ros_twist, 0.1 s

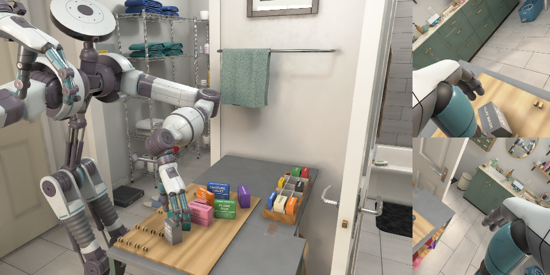R 405 -562 1391, 0 0 -100, 100 0 0, 119, tips 21 -14 152, 30 130 154, 6 130 155. L 542 -246 934, 0 0 -100, -79 61 0, 79, tips 22 -8 154, 33 -108 155, 9 -108 155. Base. Camera 951 -1081 1490, -31 90 -29, 95 32 -1

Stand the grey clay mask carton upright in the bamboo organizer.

right_twist: {linear: {x: 0.000, y: 0.000, z: 0.000}, angular: {x: 0.00, y: 0.00, z: 0.00}}
right_gripper: {position: 0.119}
right_thumb: {thumb_x: 0.000, thumb_y: 0.000, thumb_z: 0.000}
right_index: {index_x: 0.000, index_y: 0.000, index_z: 0.000}
right_middle: {middle_x: 0.000, middle_y: 0.000, middle_z: 0.000}
left_twist: {linear: {x: 0.000, y: 0.000, z: 0.000}, angular: {x: 0.00, y: 0.00, z: 0.00}}
left_gripper: {position: 0.078}
left_thumb: {thumb_x: 0.000, thumb_y: 0.000, thumb_z: 0.000}
left_index: {index_x: 0.000, index_y: 0.020, index_z: 0.000}
left_middle: {middle_x: 0.000, middle_y: 0.017, middle_z: 0.000}
cmd_vel: {linear: {x: 0.000, y: 0.000}, angular: {z: 0.00}}
